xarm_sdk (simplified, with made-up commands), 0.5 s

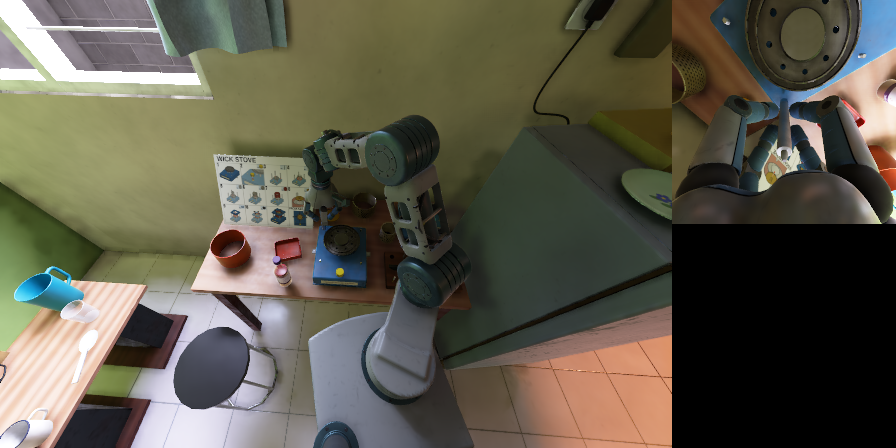R 546 92 127, 0 0 -100, 5 100 0, 27, tips 0 -23 157, 23 0 157, 0 23 157, -23 0 157. Base. Head -11 52. Camera 14 149 774, 60 -12 -79, -19 -98 0
arm.set_servo_cartesian([545.9, 92.4, 127.1, 179.9, 0.0, 177.1])
arm.set_gripper_position(143)
arm.move_thumb(0.0, -23.2, 157.3)
arm.move_index(23.1, 0.0, 157.5)
arm.move_middle(0.0, 22.8, 157.0)
arm.move_ring(-22.9, 0.0, 157.4)
base.move(0.0, 0.0, 0.0)
head.move(-11.0, 52.3)

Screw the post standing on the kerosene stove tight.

arm.set_servo_cartesian([546.2, 92.4, 127.2, 180.0, 0.2, 240.1])
arm.set_gripper_position(144)
arm.move_thumb(0.0, -22.7, 157.6)
arm.move_index(23.3, 0.0, 157.6)
arm.move_middle(0.0, 22.2, 157.0)
head.move(-10.9, 52.2)
